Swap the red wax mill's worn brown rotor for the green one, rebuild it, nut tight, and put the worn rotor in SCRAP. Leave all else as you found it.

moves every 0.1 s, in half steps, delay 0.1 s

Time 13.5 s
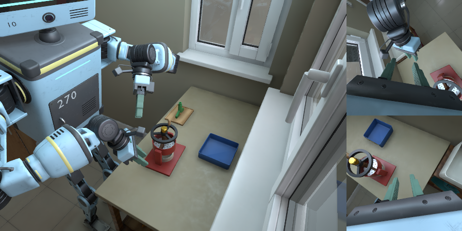C540 R478662381551585512523500403031e391618324 L472626397494574432488567574044e498623498

L527558536529554455500
L529556542530558459500
L530556546530558463500
L532552549532560469500
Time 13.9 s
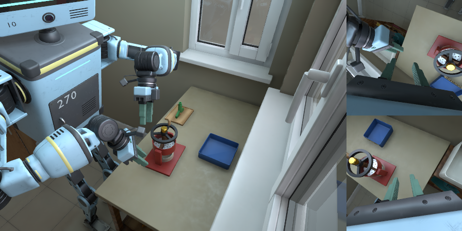C540 R478662381551585512523500403031e391618324 L478638404497588452539545580044e498619500

L537548556534562472500
L539544560534564477500
L538542564533566481500
L537536567531566487500
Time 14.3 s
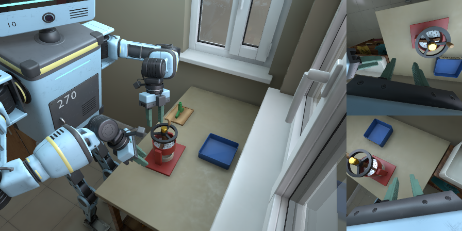C540 R478662381551585512523500403031e391618324 L485649416500597475579515559044e499617503

L537530567529562492500
L530522555524550496500
L521514539517536499500e501488513
L511508519508518499500e501488508
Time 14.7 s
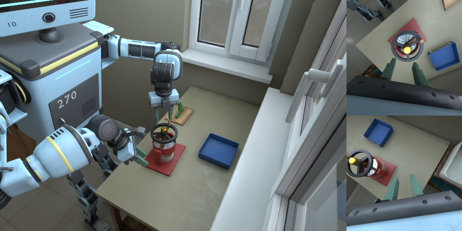C540 R478662381551585512523500403031e391618324 L493656430500600496598501521044e499616507

L503502507
hold
hold
L496524502
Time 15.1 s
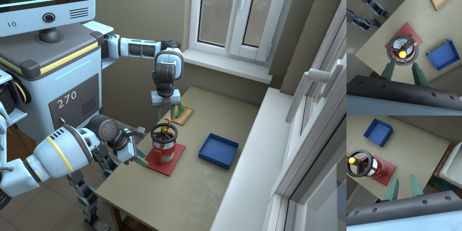C540 R478662381551585512523500403031e391618324 L494656432500600500599500513044e500614509

L490550502
L491566504
L494568502
L498556501
